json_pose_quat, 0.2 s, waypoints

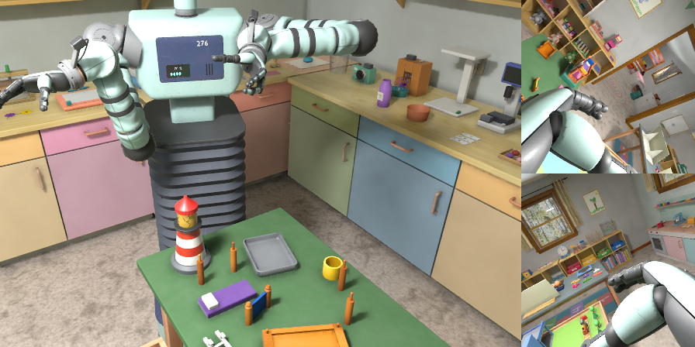R 463 -365 1202, 89 -31 -34, -33 -94 -1, 81, tips 13 -10 103, 18 89 104, 3 90 105. L 518 48 1261, 58 -81 11, -78 -51 37, 81, tips 13 10 103, 18 -89 104, 3 -89 105. Base. Camera 1353 -95 1512, -85 20 -49, 23 97 1
{"right": {"position": [0.463, -0.365, 1.202], "rotation": [0.091, 0.807, -0.140, 0.567], "gripper": 0.081, "thumb": [0.013, -0.010, 0.103], "index": [0.018, 0.089, 0.104], "middle": [0.003, 0.090, 0.105]}, "left": {"position": [0.518, 0.048, 1.261], "rotation": [0.461, 0.642, -0.186, 0.584], "gripper": 0.081, "thumb": [0.013, 0.010, 0.103], "index": [0.018, -0.089, 0.104], "middle": [0.003, -0.089, 0.105]}, "base": [0.000, 0.000, 0.000]}

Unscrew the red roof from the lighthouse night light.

{"right": {"position": [0.464, -0.365, 1.201], "rotation": [0.092, 0.807, -0.139, 0.567]}, "left": {"position": [0.520, 0.047, 1.258], "rotation": [0.470, 0.641, -0.175, 0.581]}}
